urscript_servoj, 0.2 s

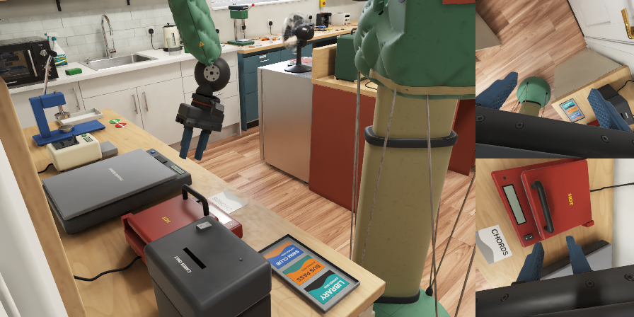R joints -2 124 -69 140 2 -35 52, 273 -663 1075, 29 -29 -91, 65 -64 41, 36. L joints 114 5 -119 72 -58 74 -123, 878 -138 1342, 0 0 -100, 0 -100 0, 110. Torso joints 925. Camera 1064 -424 1463, -88 -13 -45, -12 99 -5
servoj([-0.0392, 2.1556, -1.1986, 2.4357, 0.0383, -0.6127, 0.9009]) # right
rq_move(172) # right
servoj([1.9875, 0.0857, -2.0845, 1.2628, -1.0119, 1.2848, -2.1547]) # left
rq_move(0) # left
set_torso([0.925])

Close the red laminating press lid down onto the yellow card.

halt
